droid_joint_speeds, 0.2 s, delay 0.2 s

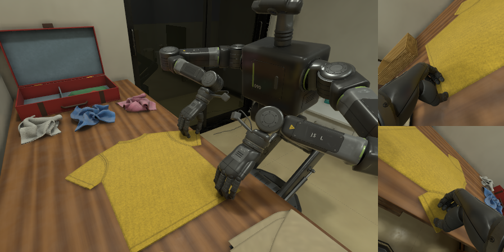R joints 99 36 -100 134 -135 90 -79, 417 -83 16, 0 1 -100, 100 0 0, 30, tips 15 24 124, 21 69 125, 4 69 125, -12 70 122, -28 72 109. L joints 72 58 -67 125 44 -81 64, 491 214 16, 0 0 -100, -100 0 0, 30, tips 15 -24 124, 21 -69 125, 4 -69 125, -12 -70 122, -28 -72 109. Torso joints 169. Base. Camera 823 513 471, -47 -72 -51, -84 55 0

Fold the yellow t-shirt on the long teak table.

[0.01, 0.00, 0.01, -0.03, 0.02, -0.02, -0.03, 0.79, 0.000, 0.000, 0.000, 0.000, -0.009, 0.000, 0.000, -0.007, 0.000, 0.000, -0.011, 0.000, 0.000, -0.011, 0.000, 0.01, -0.02, 0.01, -0.05, 0.01, 0.01, -0.03, 0.80, 0.000, -0.008, 0.000, 0.000, 0.005, 0.000, 0.000, 0.008, 0.000, 0.000, 0.011, 0.000, 0.000, 0.011, 0.000, 0.000, 0.000, 0.000, 0.00]
